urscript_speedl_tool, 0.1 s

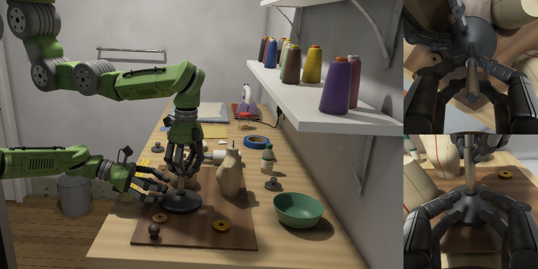R -95 454 827, 96 29 -5, -5 0 -100, 25, tips 18 -21 146, 18 21 147, -18 21 147, -18 -22 147. L -32 391 809, 0 100 0, 76 0 65, 11, tips 19 15 146, 18 -12 146, -18 -5 143, -18 4 143. Base. Camera 1410, 1 33 94, 100 -4 0

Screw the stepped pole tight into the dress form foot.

speedl(in_tool([0.000, 0.000, 0.000, 0.00, 0.00, 0.00]), a=5) # right
rq_move(204) # right
set_thumb([0.000, 0.000, 0.000]) # right
set_index([0.000, 0.000, 0.000]) # right
set_middle([0.000, 0.000, 0.000]) # right
set_ring([0.000, 0.000, 0.000]) # right
speedl(in_tool([0.010, -0.031, -0.001, 0.00, -0.03, 1.79]), a=5) # left
rq_move(255) # left
set_thumb([0.000, 0.000, 0.000]) # left
set_index([0.000, 0.000, 0.000]) # left
set_middle([0.000, 0.000, 0.000]) # left
set_ring([0.000, 0.000, 0.000]) # left
set_base([0.000, 0.000, 0.00])
